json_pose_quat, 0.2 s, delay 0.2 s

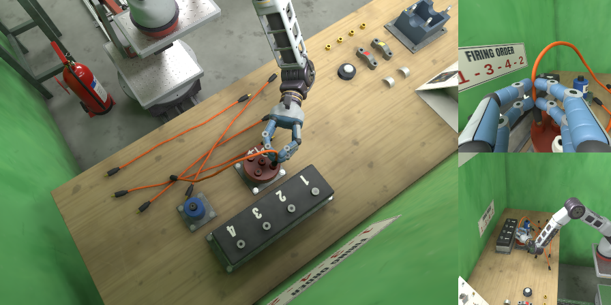R 985 -3 159, 63 -78 -3, -77 -62 -13, 2, tips 18 -10 144, 18 8 144, -18 8 144, -18 -8 145. Base. Camera 1145 -248 926, -29 18 -94, 56 83 -2
{"arm": {"position": [0.985, -0.003, 0.159], "rotation": [0.259, 0.628, -0.349, 0.646], "gripper": 0.002, "thumb": [0.018, -0.010, 0.144], "index": [0.018, 0.008, 0.144], "middle": [-0.018, 0.008, 0.144], "ring": [-0.018, -0.008, 0.145]}, "base": [0.000, 0.000, 0.000]}

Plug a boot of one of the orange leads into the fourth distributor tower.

{"arm": {"position": [0.983, -0.002, 0.138], "rotation": [0.260, 0.628, -0.349, 0.645], "gripper": 0.000, "thumb": [0.018, 0.018, 0.127], "index": [0.018, -0.031, 0.115], "middle": [-0.018, -0.031, 0.115], "ring": [-0.018, 0.031, 0.114]}}
